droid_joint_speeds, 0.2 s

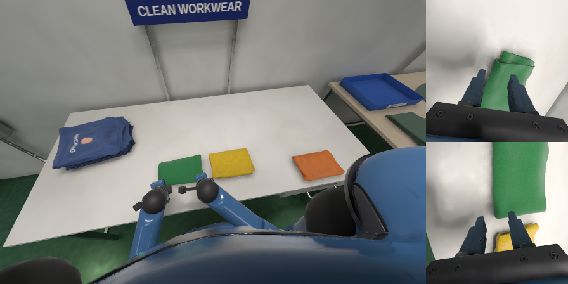R joints -47 -13 128 -18 -90 123, 367 -10 889, 49 8 -87, 86 14 50, 40. L joints -21 -25 136 -15 -82 -63, 377 168 889, 52 8 -85, 84 13 53, 40. Torso joints 681. Base. Head -12 55. Camera 103 -12 1596, 56 -12 -82, -21 -98 0

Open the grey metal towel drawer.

[0.00, 0.01, -0.01, 0.00, -0.01, 0.00, 0.58, 0.01, 0.01, -0.01, -0.01, -0.02, 0.04, 0.57, 0.000, -0.051, -0.060, -0.01, 0.00, 0.00]
